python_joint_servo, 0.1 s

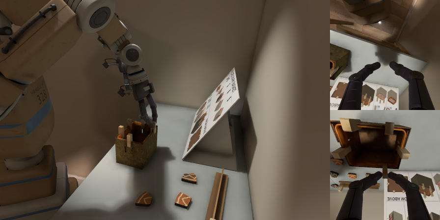R joints 139 5 -127 102 -64 22 127, 448 -187 135, 27 -21 -94, 62 78 1, 12, tips 0 -14 146, 0 14 146. L joints 134 -1 -112 86 -69 33 74, 424 67 162, 15 0 -99, 23 97 3, 20, tips 0 19 146, 0 -18 146. Torso joints 389. Base. Camera 217 -835 495, 36 84 -41, 93 -37 6
right.servo_j([2.419, 0.092, -2.217, 1.785, -1.119, 0.380, 2.214])
right.gripper.move(0.012)
right.move_thumb(0.000, -0.014, 0.146)
right.move_index(0.000, 0.014, 0.146)
left.servo_j([2.336, -0.021, -1.961, 1.505, -1.204, 0.579, 1.291])
left.gripper.move(0.020)
left.move_thumb(0.000, 0.019, 0.146)
left.move_index(0.000, -0.018, 0.146)
torso.move(0.389)
base.move(0.000, 0.000, 0.000)

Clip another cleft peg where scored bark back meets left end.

right.servo_j([2.452, 0.124, -2.220, 1.785, -1.135, 0.407, 2.172])
right.gripper.move(0.019)
right.move_thumb(0.000, -0.018, 0.146)
right.move_index(0.000, 0.018, 0.146)
